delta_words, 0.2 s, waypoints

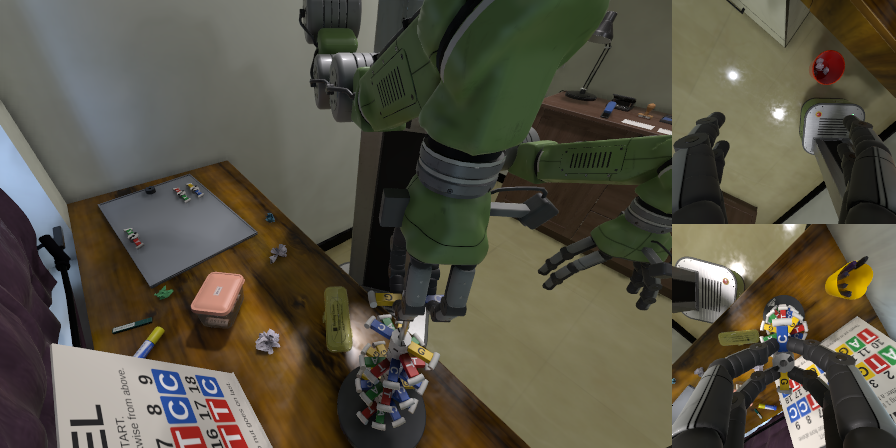R 96 271 212, 0 100 0, -1 0 -100, 5, tips 18 -11 145, 18 10 146, -18 10 145, -18 -11 145. L 480 423 365, 0 100 0, -96 0 27, 126, tips 18 74 147, 18 -74 147, -18 -74 147, -18 74 147. Base. Camera 579, 2 63 78, 100 -3 0

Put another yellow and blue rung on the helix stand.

R down 9 close 5t500523488i500468481m500467480r500534480 L right 0 tipaway 0 B500500500
